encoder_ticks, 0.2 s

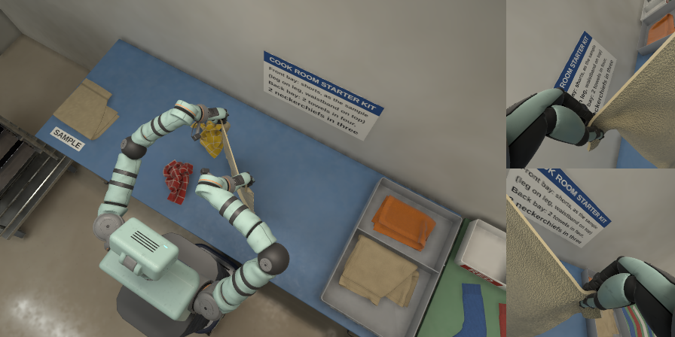R joints 136 55 -90 109 137 -126 153, 431 -109 477, 11 -8 -99, 83 -54 14, 0, tips 9 34 105, 18 39 104, 4 44 106. L joints 92 41 -35 76 101 -104 42, 597 97 476, 18 0 -98, -79 59 -14, 0, tips 12 -32 105, 18 -43 106, 4 -41 105. Torso joints 300. Base. Camera 128 -360 1707, 28 20 -94, 52 -85 -2
3598,2673,1026,3291,3607,609,3784,0,9,34,105,18,39,104,4,44,106,3099,2520,1649,2912,3197,869,2530,0,12,-32,105,18,-43,106,4,-41,105,300,0,0,2048

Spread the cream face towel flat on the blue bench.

3609,2672,1024,3285,3619,606,3782,0,18,73,82,14,17,91,4,29,98,3108,2524,1650,2907,3209,858,2533,0,18,-70,83,14,-17,91,4,-29,98,300,0,0,2048
